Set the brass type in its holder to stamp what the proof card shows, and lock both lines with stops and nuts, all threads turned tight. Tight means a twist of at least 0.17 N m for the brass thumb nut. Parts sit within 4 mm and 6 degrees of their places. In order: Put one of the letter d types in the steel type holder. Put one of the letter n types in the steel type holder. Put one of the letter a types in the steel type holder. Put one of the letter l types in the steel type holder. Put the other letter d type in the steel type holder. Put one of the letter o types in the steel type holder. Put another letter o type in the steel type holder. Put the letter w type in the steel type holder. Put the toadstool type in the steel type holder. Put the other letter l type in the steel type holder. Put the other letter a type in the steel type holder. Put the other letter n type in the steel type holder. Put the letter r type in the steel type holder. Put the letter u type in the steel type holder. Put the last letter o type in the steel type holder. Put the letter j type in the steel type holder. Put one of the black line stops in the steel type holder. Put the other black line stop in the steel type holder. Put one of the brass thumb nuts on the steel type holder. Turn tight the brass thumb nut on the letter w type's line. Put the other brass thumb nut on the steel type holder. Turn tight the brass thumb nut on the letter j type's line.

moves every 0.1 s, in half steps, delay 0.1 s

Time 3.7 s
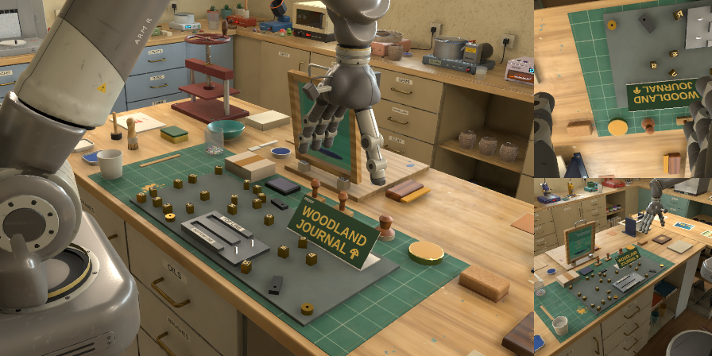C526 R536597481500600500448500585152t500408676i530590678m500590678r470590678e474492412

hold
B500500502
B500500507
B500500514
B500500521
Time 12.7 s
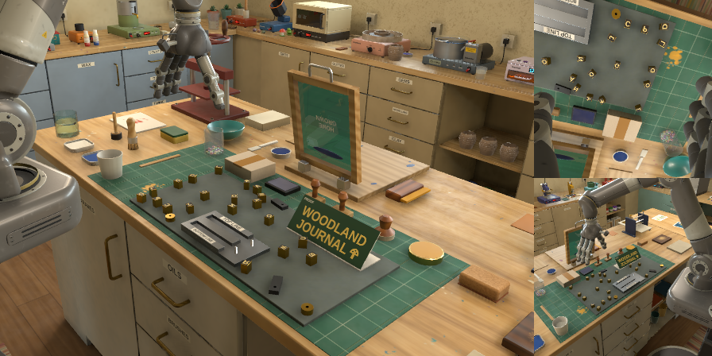C526 R452597580500600500420500560152t500408676i530591678m500590678r470591678e421492493

Ri500508497r500508497
Ri500517491r500517491
Ri500528483r500528483
hold
Ri500518487r500518487
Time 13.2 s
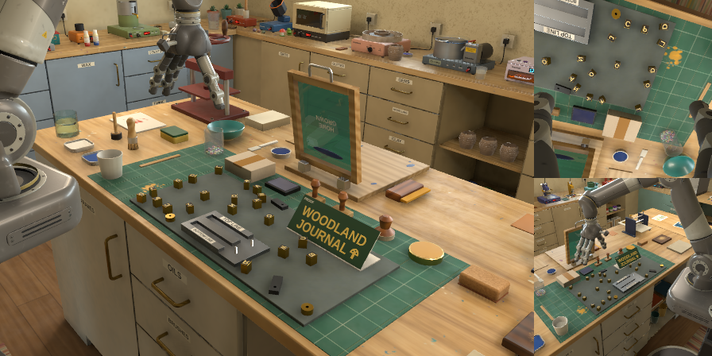C526 R452597580500600500420500560152t500407676i530616664m500590678r470616664e421492493

hold
Ri500505496r500505496
hold
R500502496t500506500m500494500
R503508482500504500500t500512500m500488500
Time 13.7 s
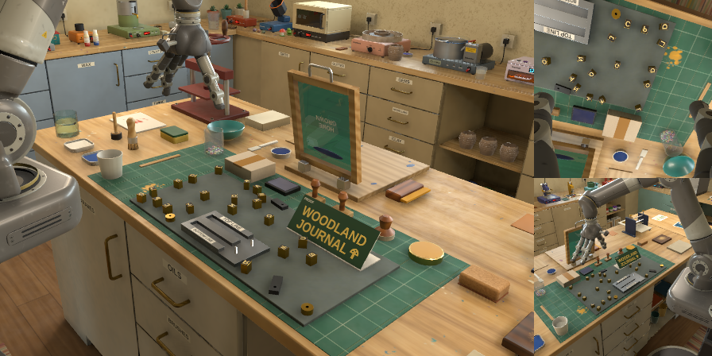C526 R452597580500600500420500560152t500408676i530624657m500590678r470624657e421492493

R508520458500510500500t500511500m500489500
R516538419500518500500t500510499m500490499
R520552389500526500500t500508499m500489499
R523558377500530500500t500507500m500489500
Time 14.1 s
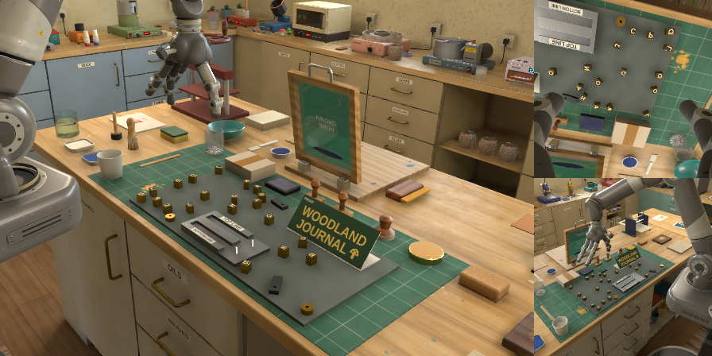C526 R454604567500600500426500568131t500421676i530624658m500575678r470624658e419488485

R521558375500528500500t500506500m500495500
R521558379500528500500t500507500m500496500
R520552391500526500500t500502500m500498500
R514536421498518500500t500502501i500499501m500487501r500499501
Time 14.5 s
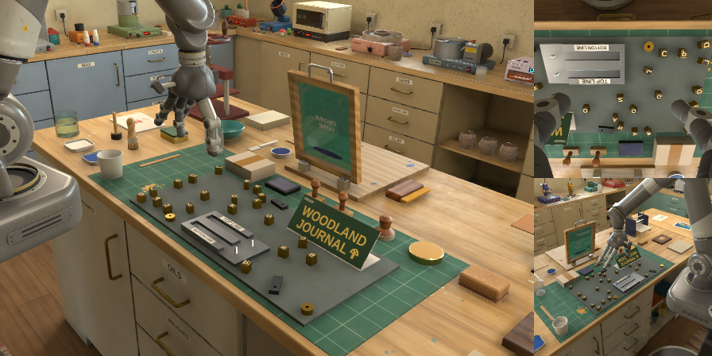C526 R459617540500600501443500582115t500429676i530624658m500567678r470624658e417484475

R508520458498510500500t500501499i500501499m500499500r500501499
R503508484t500504500
Rt500504499
hold
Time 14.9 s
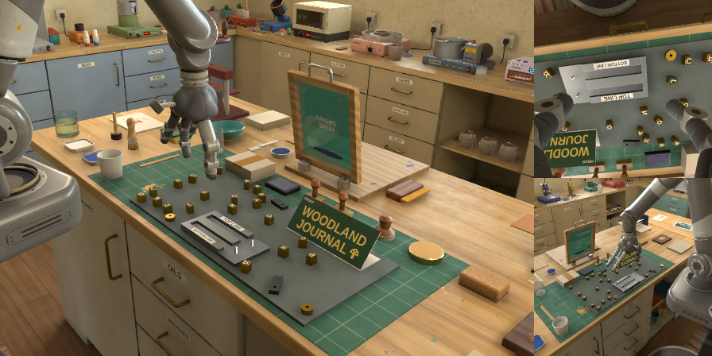C526 R461621531500600500449500586110t500431676i530623658m500564678r470623658e416484474

hold
R504504500500504500500
R512510499500508500500
R524518497500516500500
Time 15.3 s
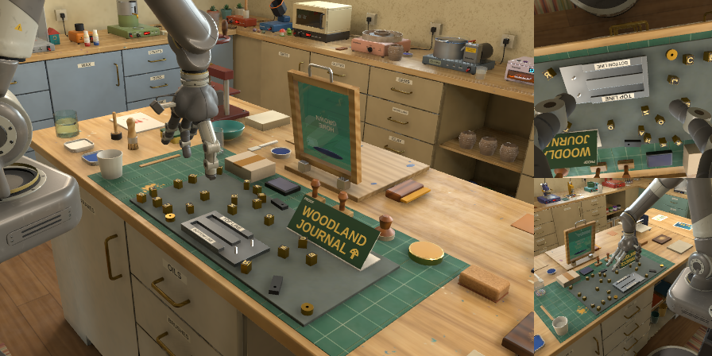C526 R462622531500600500451500587109t500433676i530623658m500565678r470623658e418484475

R536528494500524500500
R540532492500528500500
R540532492500528500500
R540530494500528500500
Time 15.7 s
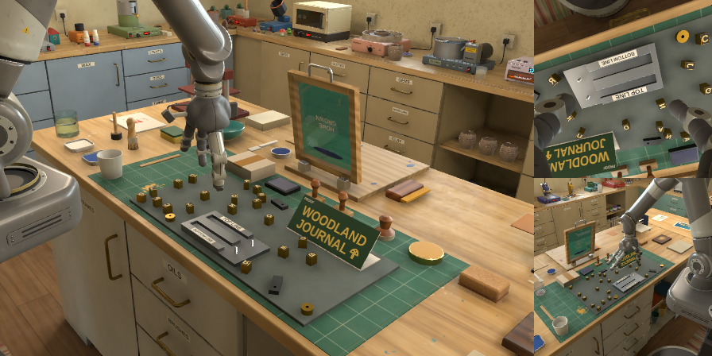C526 R470628530500600500470500595109t500433676i530623658m500565678r470623658e424488478

R538530494500526500500
R528522494500520498500
R516512497500512498500
hold
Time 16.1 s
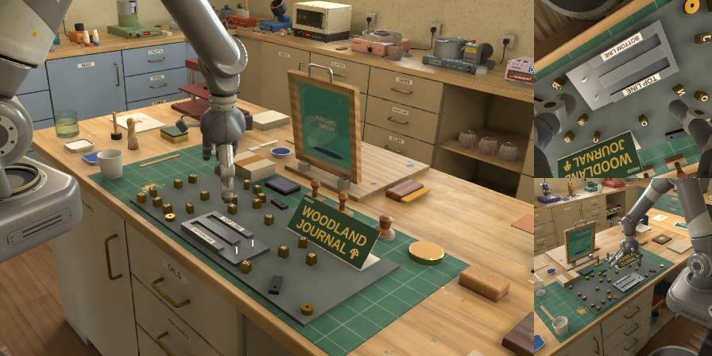C526 R476633529500600500485500599109t500433676i530623658m500565678r470623658e429491481

R502500500
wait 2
R496500504500504500500t500504500m500496500
R493500510500512500500t500512500m500488500
R484500529502528500500m500488500
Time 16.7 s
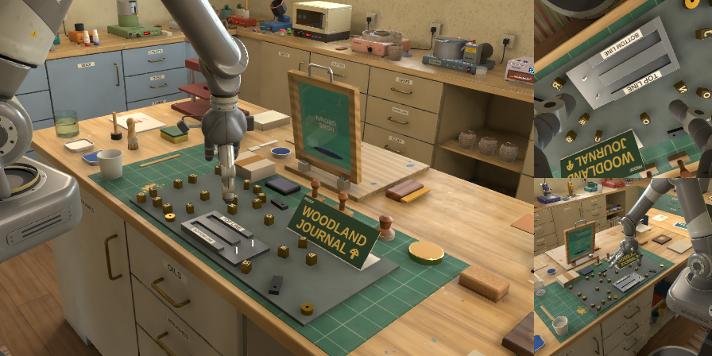C526 R476633529500600500488500599106t500434676i530623658m500563678r470623658e429491482

R473500550502546500500t500509500m500488500
R460500568500564500500t500505500m500488500
R453500583502578500500t500504500m500488500
R451500589502582500500t500506500m500488500
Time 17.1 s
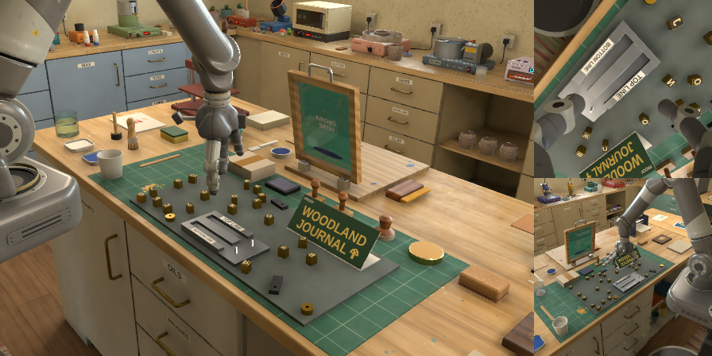C526 R469633541500600500527499596080t500444676i530623658m500548678r470623658e424492491

R451500589502584500500t500509500m500488500
R451500589502584498500t500512500m500488500
R451498587502582498500t500512500m500488500
R449498589502584498500t500512500m500488500
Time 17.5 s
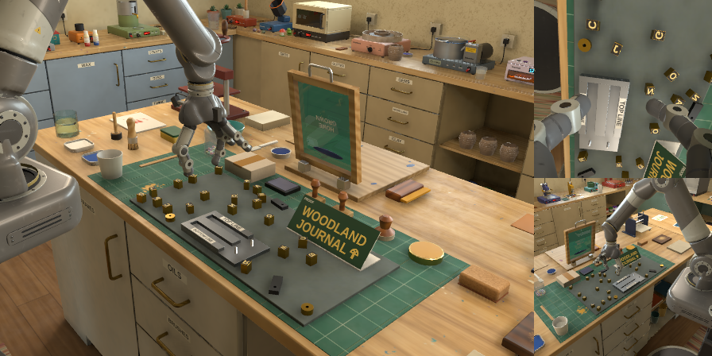C526 R459633561502600501580498560057t500454676i530623658m500534678r470623658e415496503

R449500591502586498500t500512500m500495500
R449502593502586496500t500512500m500495500
R447500593500588496500t500512500
R449500591500586498500t500504499i500500499m500491498r500501499
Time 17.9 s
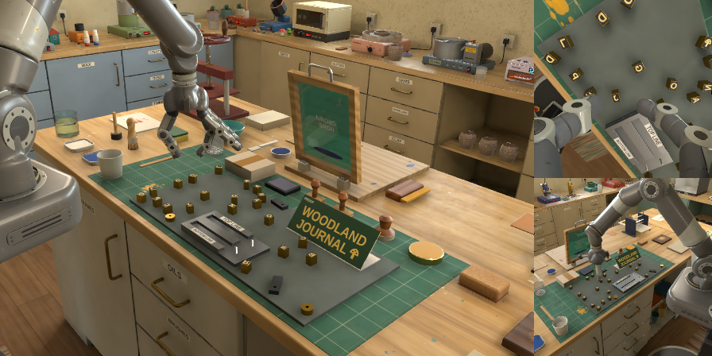C526 R447633581504600500600496499035t500467676i530623658m500525678r470623658e403503517

R455502583502576498500t500502500i500501498m500499500
R465516562502560498500t500504499i500502498m500496499
R478542539500540498500t500510498i500501499m500489497r500499501
R489574521500520500500t500501500i500505496m500501500r500502498
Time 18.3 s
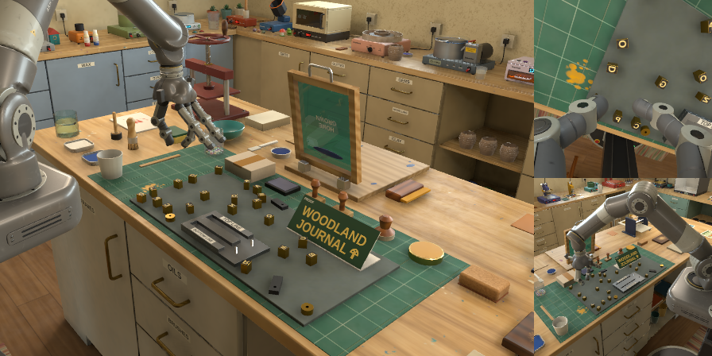C526 R438636597504600497586495449025t500472675i530620661m500521677r470622659e396513528

R497602510502506500500t500500501m500505502r500503497
R500600502m500508502r500503497
R502568498502500500500i500504496r500504497
R502534498m500502500
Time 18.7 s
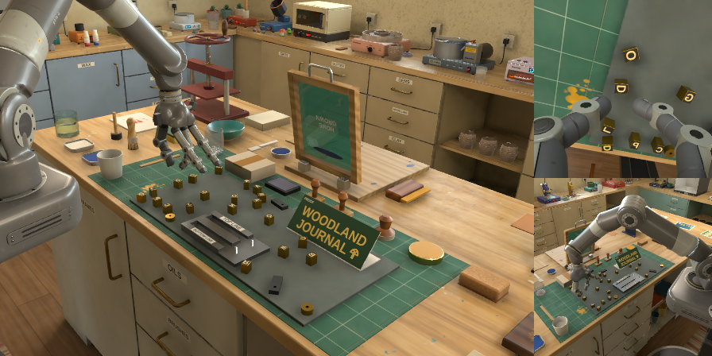C526 R437656599504600496582494444025t500474676i530623659m500522678r470622660e397524536

R500512498r500502498
Ri500504496r500501499
hold
hold
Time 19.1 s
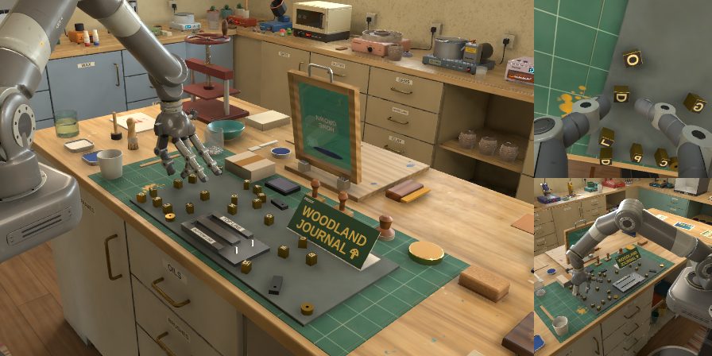C526 R437658599504600497582495444027t500474676i530622659m500524678r470625657e397525536

hold
Ri500504496
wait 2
R500510498
R500520498500502500500
R500526498
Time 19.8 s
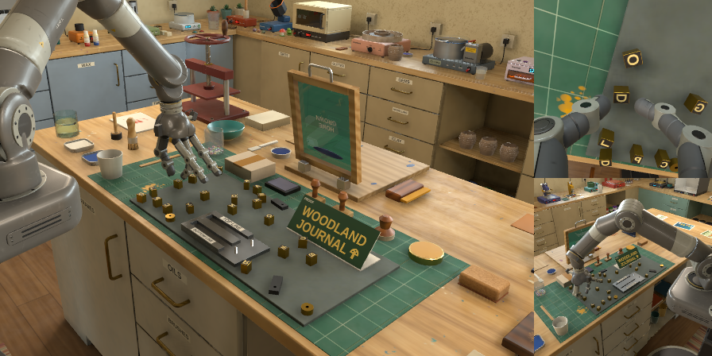C526 R437660599504600497582495443027t500474676i530622659m500524678r470625657e397526537

R500526500
R500520500
R500512500
hold
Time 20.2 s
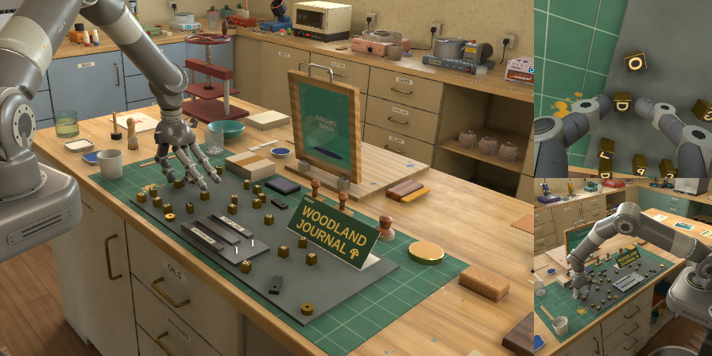C526 R437665599504600497582495443027t500474676i530622659m500524678r470625657e398529538

hold
hold
Rt500505500i500503497m500495500
hold
Rt500506500m500495500
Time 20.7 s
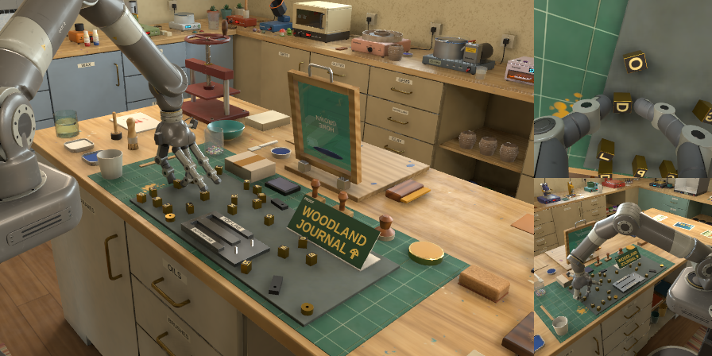C526 R437665599504600497582495443021t500476676i530622660m500521678r470625657e398529538

Rt500506500i500503497m500495500
Rt500503499m500496499
Rt500507497i500501499m500488495r500495504
Rt500512494i500497502m500480491r500493506
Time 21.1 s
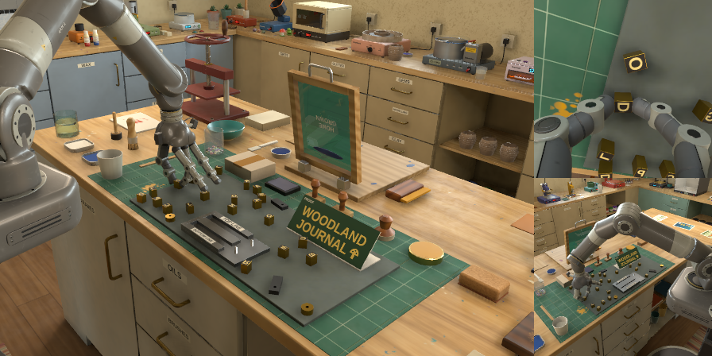C526 R437665599504600497582495443017t500479676i530620661m500519678r470624657e398529538

Rt500514494i500494505m500478490r500493506
R500490500t500514494i500493505m500478491r500492506
R500472500i500495504r500492506
R504464496500506500500i500496503r500492506
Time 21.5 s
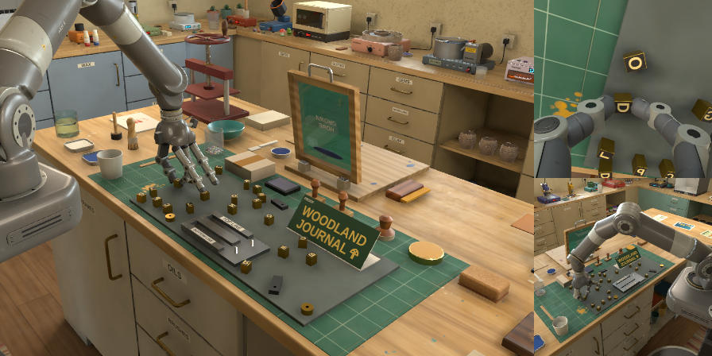C526 R437662599504600497582495443015t500480675i530612668m500518678r470614665e398527537

R507466486500514500500i500494504r500492505
R518478463500536500500i500497502r500492505
R536490436500564500500r500492505
R551498413500586500500i500499501r500492505
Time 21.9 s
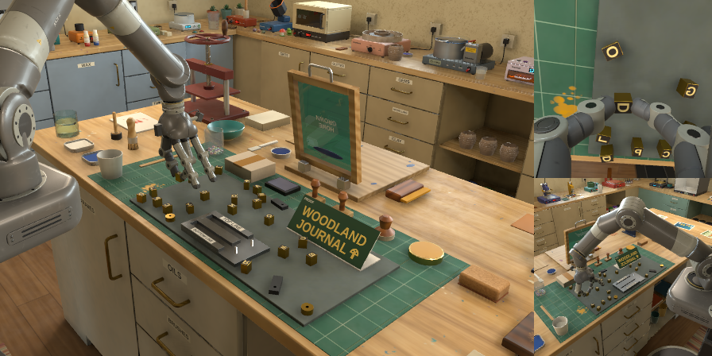C526 R442657591504600496563495422015t500480675i530607671m500518678r470605671e397522534

R557500401500600500500
R558500395498604500500
R558498395498604502500i500501499
R558498397500604500500
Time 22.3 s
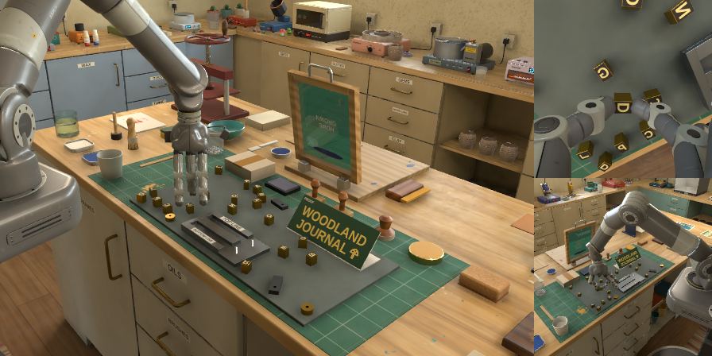C526 R454657568499600495489495401015t500480675i530606671m500518678r470599675e399518531

R558500397498602500500e524494491
R551500411498588500500i500497502
R538500434498566500500
R522502459498540500500
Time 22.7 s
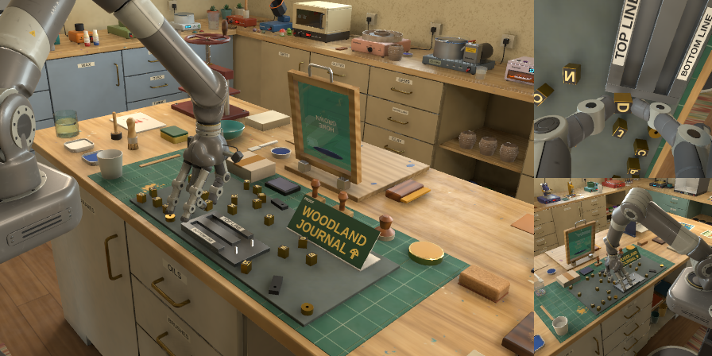C526 R465657549496600497430495429015t500480675i530606672m500518678r470599675e403517529

R509508481498516500500
R504508496i500501499
R500504502
Rt500513495i500500499
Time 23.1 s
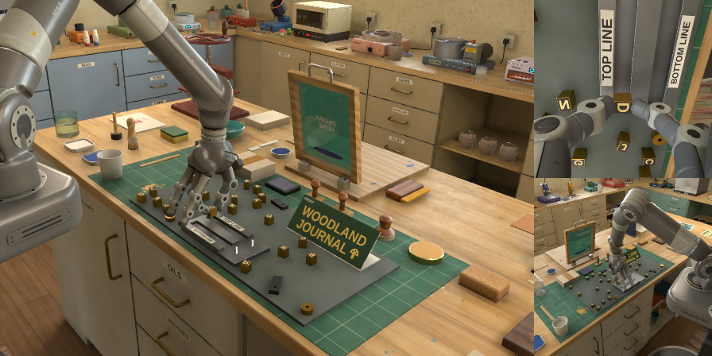C526 R466659547496600496425494434015t500480675i530605672m500518678r470599675e404518530

R498500500500500498500i500497501
Ri500496502
Ri500494503
hold
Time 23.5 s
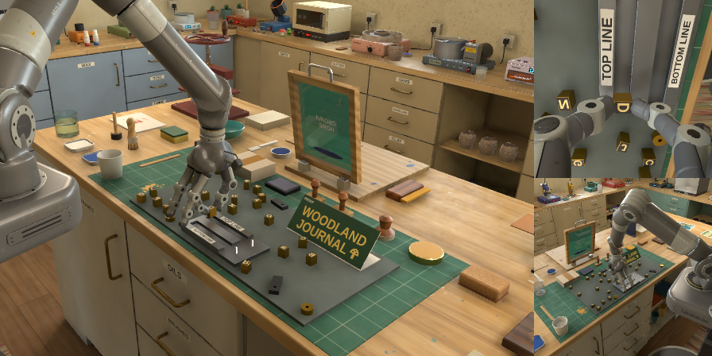C526 R466659547496600496425495434015t500480675i530601674m500518678r470599675e404518530

R500502502500502502500
R500506502i500496502
R500508502
R498508502502500500500
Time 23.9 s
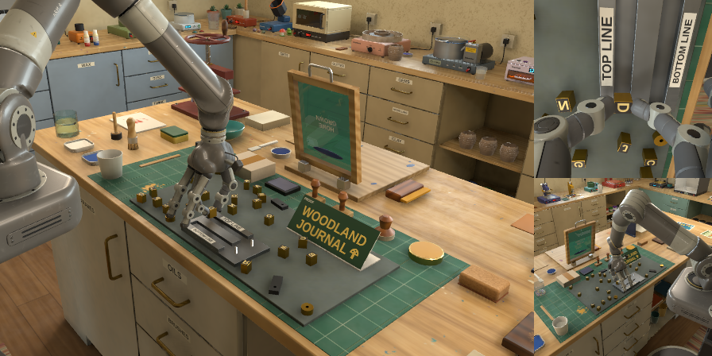C526 R466660547495600496424494435015t500480675i530596676m500518678r470599675e404519531

R498508502
R498508500
R498504502
R498500502
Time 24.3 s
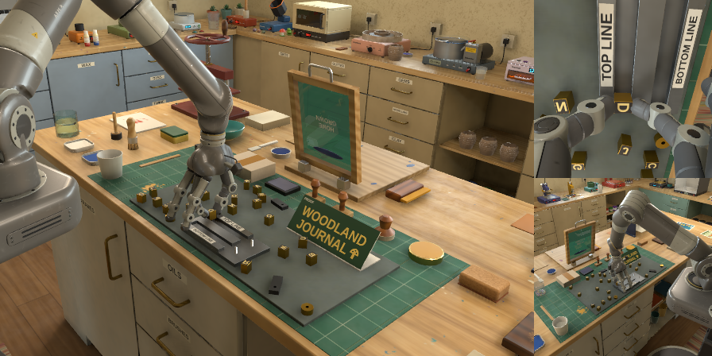C526 R466662548496600497424495435015t500480675i530595676m500518678r470599675e405519531

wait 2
Rt500510497m500483494
Rt500503499m500494498
Rt500499500m500501500
R500498500t500498500m500502500
R500488500t500497500m500503500
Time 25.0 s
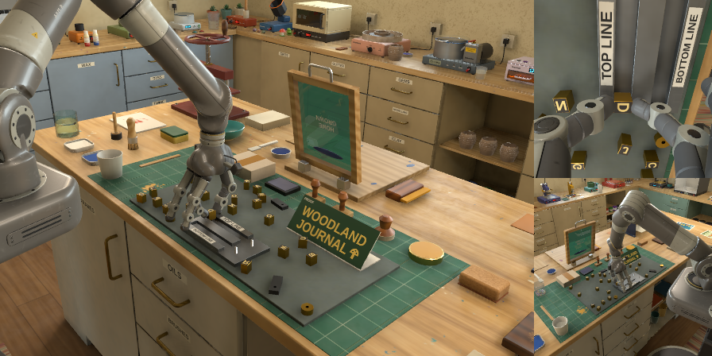C526 R466661548496600497424495435018t500478676i530595676m500520678r470599675e405519531

R504480504500502500500
R525484523500510500500t500498500i500507497m500502500r500506497
R551492547500520500500t500498500i500517491m500502500r500514491
R576498572498530500500i500521487r500514491
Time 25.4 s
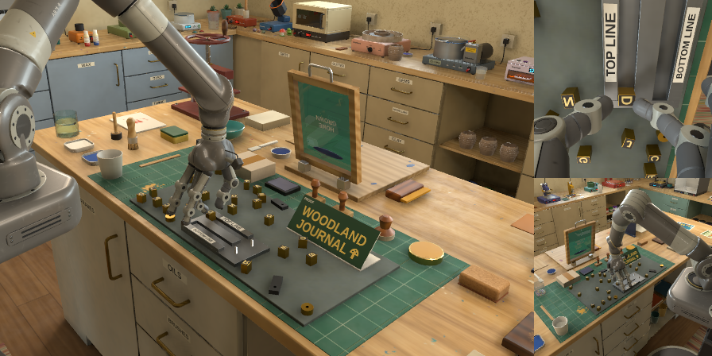C526 R469658551495600498421495439023t500476676i530599675m500522678r470602673e406522533

R593500585500536500500i500517488r500513491
R599502589500538500500t500499500i500510492r500513490
R595502583502538498500r500510492
R572502566502530498500r500507494
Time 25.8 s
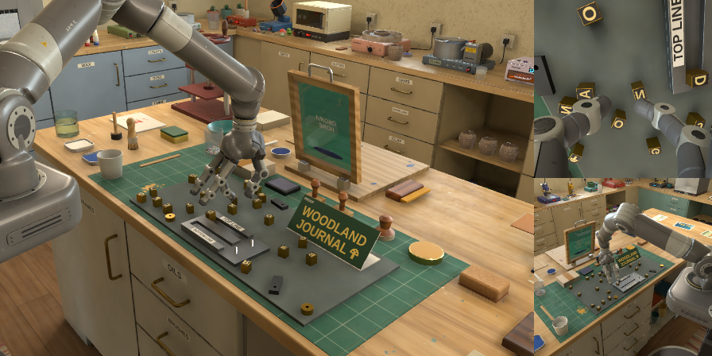C526 R489658570494600497408494462025t500475676i530615665m500523678r470619662e417540539

R548500543502518498500i500505496
R523498523502510500500i500505496r500502498
R508498508i500505496
Ri500505495
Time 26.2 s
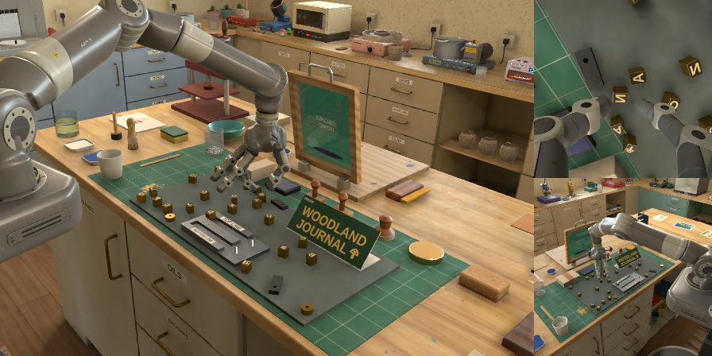C526 R498658578494600498403494475026t500474676i530620661m500523678r470624658e422547539

hold
R500500500i500504496
R500510500502498498500i500503497
R498520500i500503497
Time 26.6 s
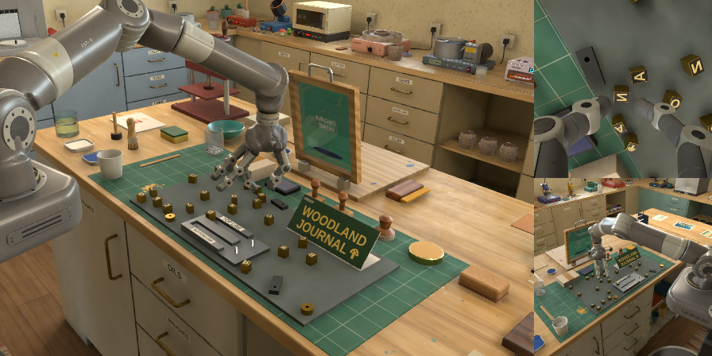C526 R498658578494600499403494475026t500474676i530620661m500523678r470625657e422547539

R498526500
R500526500i500503497
R500520500i500503497
R500512500i500506494
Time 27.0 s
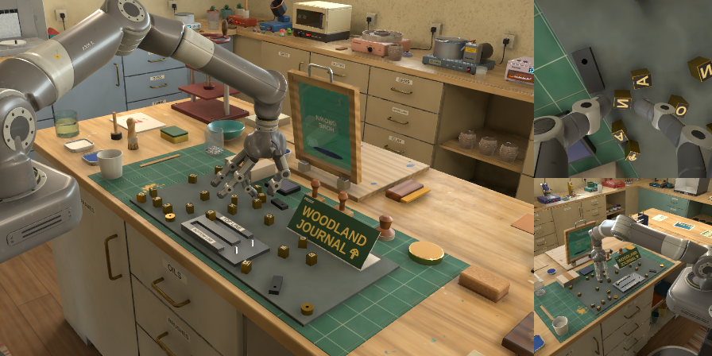C526 R498664578495600499404495474026t500474676i530618663m500523678r470625657e422550540

R500506500
hold
hold
hold
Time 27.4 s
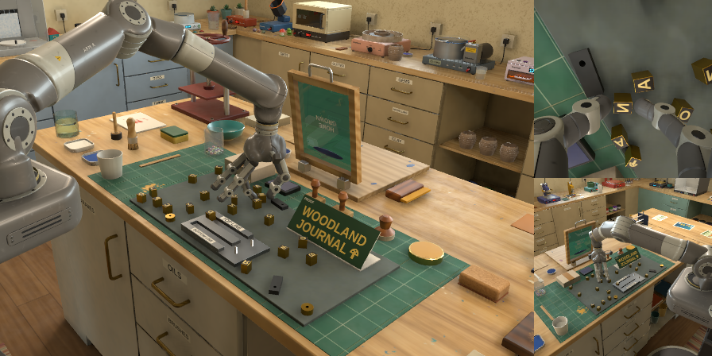C526 R498665578495600499404495474026t500474676i530619662m500523678r470625657e422550540

Rt500505500m500495500
hold
Rt500505500m500495500
Rt500505500m500495500
Rt500504499i500505496m500493498r500499501
Rt500509496i500502499m500485494r500493506
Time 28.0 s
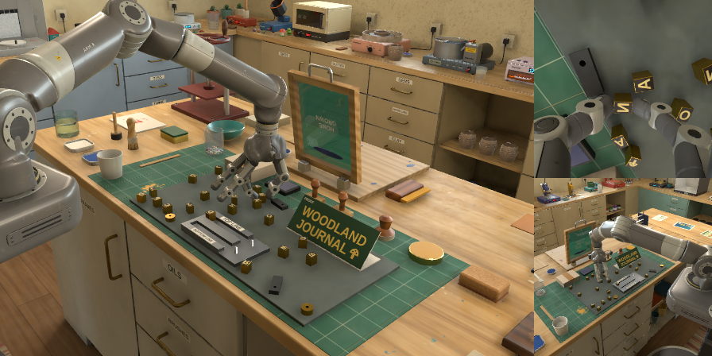C526 R498665578495600499404495474018t500479676i530619662m500520679r470624657e422550540

Rt500514494i500497502m500478490
Ri500492506r500492506
R500490500t500514495i500492506m500478491r500492506
R500472500i500492506r500492506
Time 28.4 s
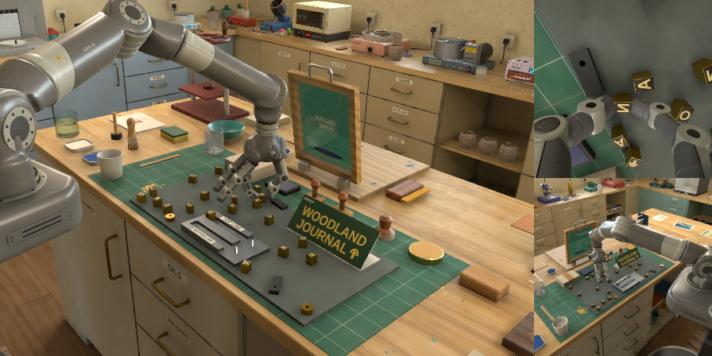C526 R498665578495600499404495474015t500480675i530615665m500518678r470616664e422550540

R496458494500498498500i500492505r500492505
R483454481500492500500i500492505r500492505
R464460460500484500500i500493504r500492505
R442480429500474500500i500493504r500492505
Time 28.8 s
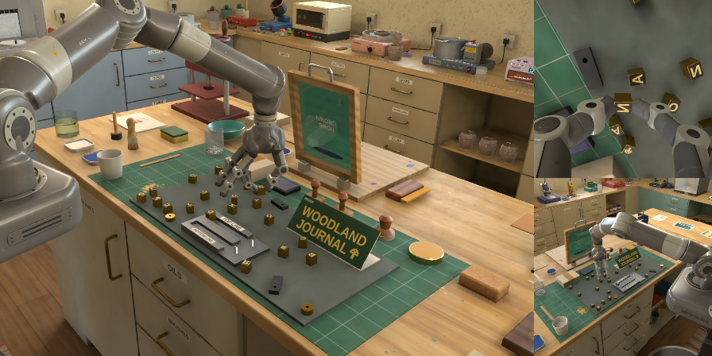C526 R495656575496600499405496470015t500480676i530606671m500518678r470607670e417540539

R423496408500466500500i500494503r500492505
R414500399500462500500
R414502399498462500500i500496502e466418460
R425504412498466500500i500496502r500499500
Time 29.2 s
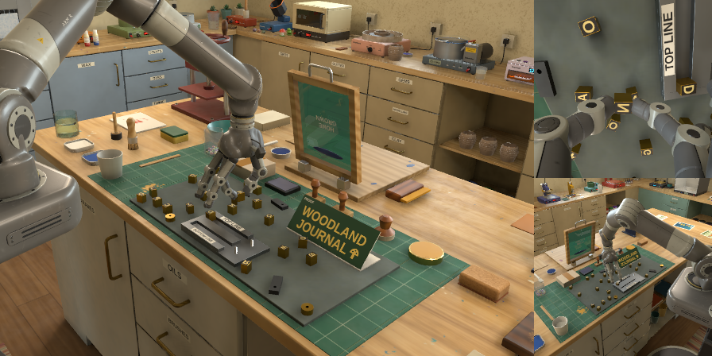C526 R479655555497600499416497446015t500480676i530599674m500518678r470599675e407521532

R446508435498474502500
R472518468498486502500
R493524490i500498500r500498501
R500516500
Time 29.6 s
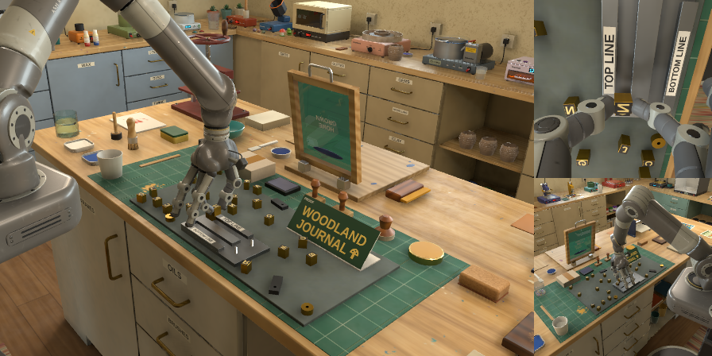C526 R469658544497600499425497433015t500480676i530596676m500518678r470598675e407516528

hold
hold
hold
R502502500498502502500
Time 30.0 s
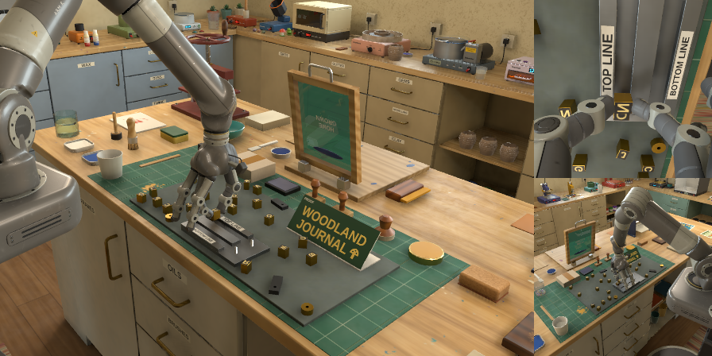C526 R469659544497600498425496434015t500480676i530595676m500518678r470596676e407517529

R500504502496502502500
R500506502
R498506502
R498508500
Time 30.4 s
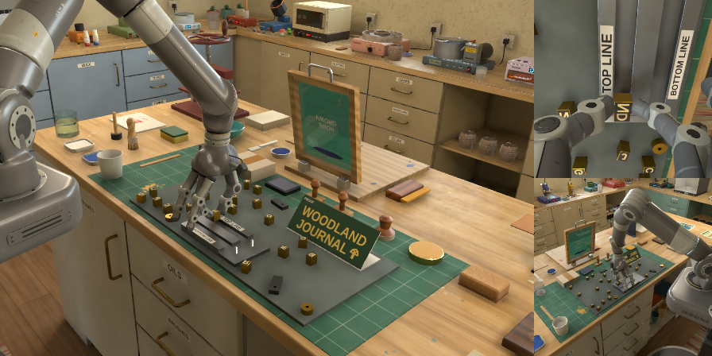C526 R469660544496600496425494434015t500480676i530595676m500518678r470596676e407519530

R498508502
hold
R498500502
R498500502
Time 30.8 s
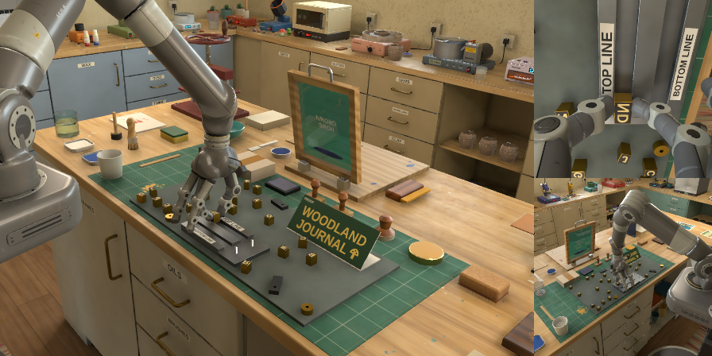C526 R468661545496600496425494434015t500480676i530595676m500518678r470596676e407519531

hold
hold
hold
Rt500508497m500487495
Rt500501500m500499500
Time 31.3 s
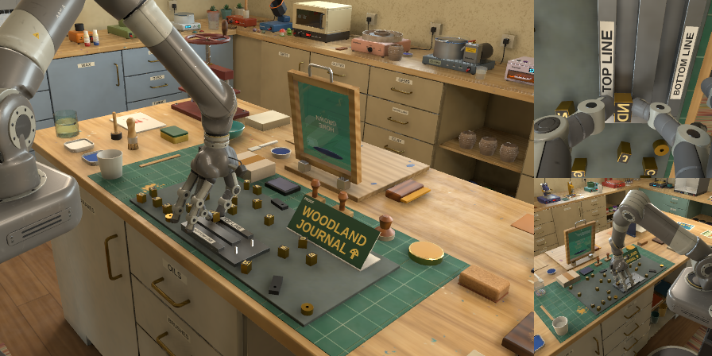C526 R468662545496600496425494434015t500480676i530595676m500518678r470596676e407519531

Rt500499500m500501500
R500498500t500497500m500502500
R500490500t500496500m500502499
R502480502t500496500m500502500
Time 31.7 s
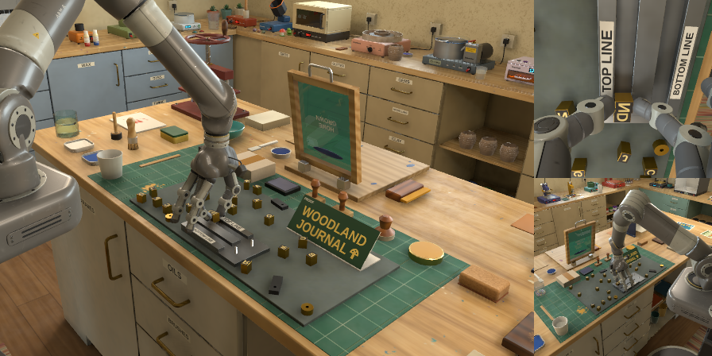C526 R468661545496600496425494434020t500478676i530595676m500521678r470596676e407519530

R521482519500504500500i500509496m500502500r500508496
R542492540500510500500i500516492m500502500r500517490
R563500559500516500500i500517491r500521487
R576502570500518500500i500516489r500519487
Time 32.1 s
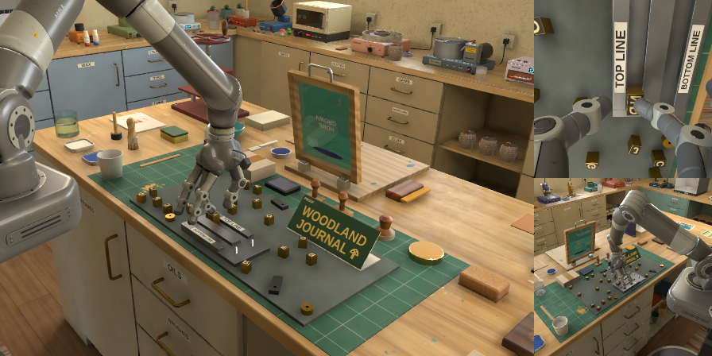C526 R474658551495600496421494438025t500475676i530606671m500523678r470607671e409524533

R580500574500518500500i500515489r500513490
R576500572500518498500i500511491r500507494
R559500555500514498500i500507494r500503497
R538500534502510498500r500504496
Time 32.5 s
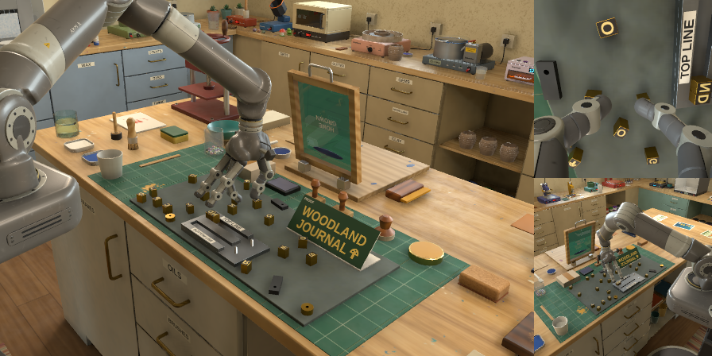C526 R491658566495600496414493450026t500475676i530622659m500524678r470621660e418538538

R519500517
hold
hold
hold
